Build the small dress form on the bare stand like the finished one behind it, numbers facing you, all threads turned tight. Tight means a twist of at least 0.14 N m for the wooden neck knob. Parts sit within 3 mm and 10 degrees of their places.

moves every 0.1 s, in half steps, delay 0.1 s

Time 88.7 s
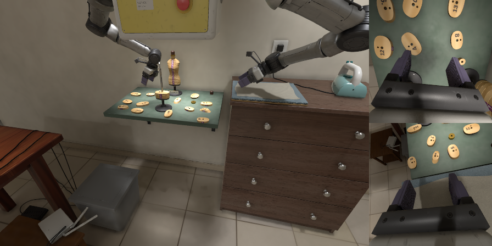C531 R570579486423560524529500596067e633514408 L435594544458589517538500593071e388507521

L482502498504466512500
L478504498502466514500
L478504496500468514500
L478506496502468516500
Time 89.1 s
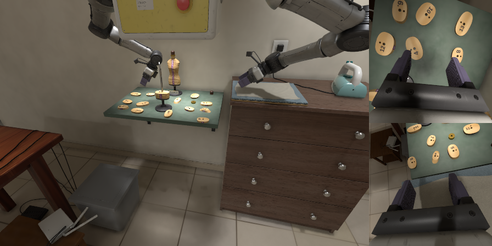C531 R570579486423560524529500596067e633514408 L431595544447584507513500599071e390509521

L476510492502468518500
L476518486498470520500
L478526480496472524500
L488538472496476526500
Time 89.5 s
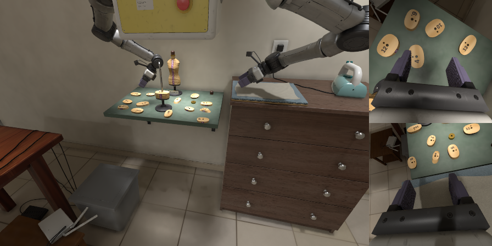C531 R570579486423560524529500596067e633514408 L425598542435576493489500599071e394513521

L494550464496480528500
L502554462496482524500
L506552468496486518500e550544494
L506538480496488510500
